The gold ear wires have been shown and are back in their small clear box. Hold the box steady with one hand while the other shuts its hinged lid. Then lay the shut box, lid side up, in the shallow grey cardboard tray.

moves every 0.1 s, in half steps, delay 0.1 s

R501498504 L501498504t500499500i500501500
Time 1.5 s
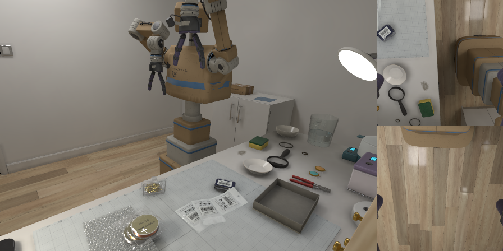C519 R459550537500600500563500422126t500426646i500574647e429472581 L499510445500600500437500577126t500575646i500426647e525448497

L495512497496494501500t500488500i500512500
L490532484492486502500
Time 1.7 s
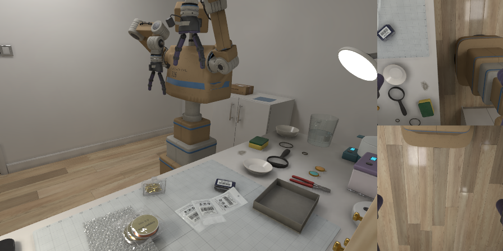C519 R459550537500600500563500422126t500426646i500574647e429472581 L499510445500600500436500577126t500574646i500427647e525448496

L480552472486478503500t500489500i500511500
L476568463483470506500t500497500i500499500e430530516
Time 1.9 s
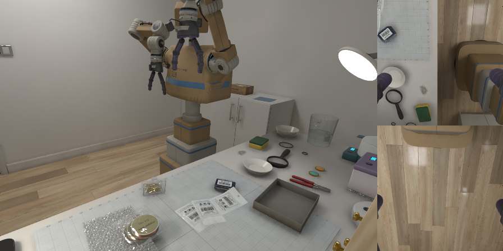C519 R459550537500600500563500422126t500426646i500574647e429472581 L497515442499600497431502573110t500564646i500437647e521450498

L475578457479466507500t500496502i500511502e433536513
L476578455479466505500t500501500i500504500
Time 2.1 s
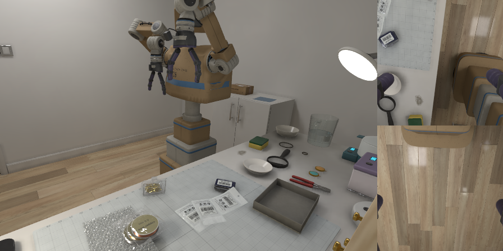C519 R459550537500600500563500422126t500426646i500574647e429472581 L494523437497600490423504563108t500562647i500437647e513453500

L474580453477464506500t500499499i500503499
L472580456477464508500t500499499i500499499
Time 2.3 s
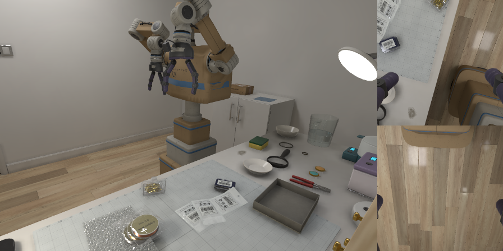C519 R459550537500600500563500422126t500426646i500574647e430473581 L492532431497598483415507552101t500561647i500444648e506457500

L472582456477464508500t500494500i500509500
L472580456479466505500t500483501i500526500
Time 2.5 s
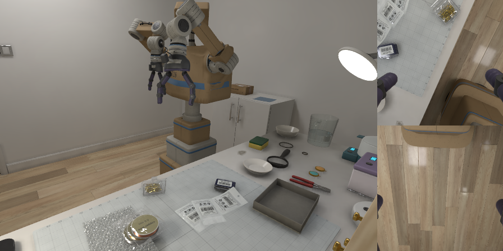C519 R459550537500600500563500422126t500426646i500574647e430473581 L488542426498597475409508540101t500560646i500442647e501463500

L470582454477464506500t500495500i500507500
L470582454477464508500t500504499i500491499
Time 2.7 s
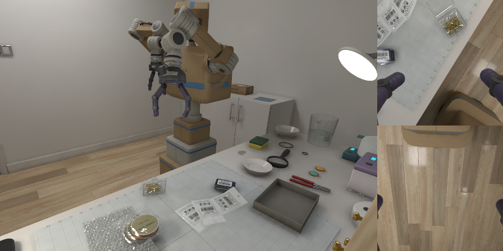C519 R459550537500600500563500422126t500426646i500574647e430473581 L485551420500595468404509527078t500551647i500456648e496469499

L470580456475462508500e469566483
L473576459475458508500
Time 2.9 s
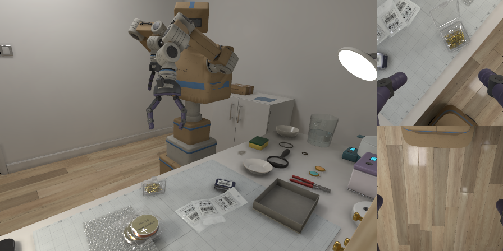C519 R459550537500600500563500422126t500426646i500574647e430473581 L482560415502592460401508512089t500555647i500450647e492476497

L476574461477462508500
L475580459481472507500
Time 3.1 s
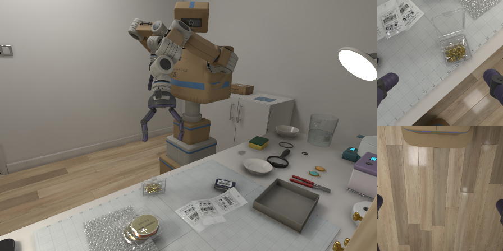C519 R459550537500600500563500422126t500426646i500574647e430472581 L479568410507588454400505496099t500558646i500443647e489483495

L477572460485478506500
L484558469486478503500
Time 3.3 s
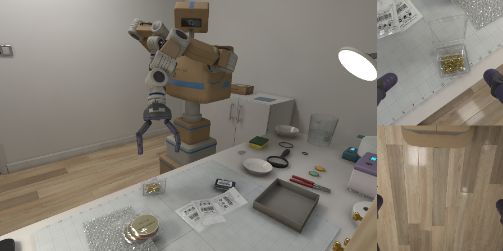C519 R459550537500600500563500422126t500426646i500574647e430473581 L476579404510585449401503485100t500558646i500442647e487495490

L489536482488484503500
L497512495
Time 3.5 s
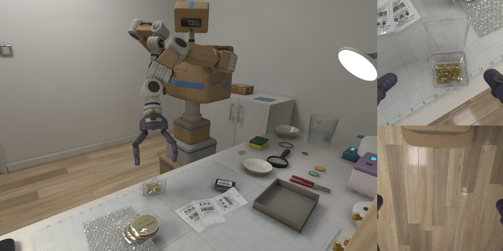C519 R459550537500600500563500422126t500426646i500574647e430473581 L475584401513583446402501478100t500558646i500442647e487501488

hold
L501496504
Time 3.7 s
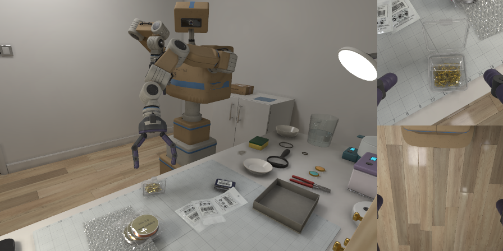C519 R459550537500600500563500422126t500426646i500574647e430472581 L475584401513583446403501478100t500558646i500442647e487501488

hold
hold
hold
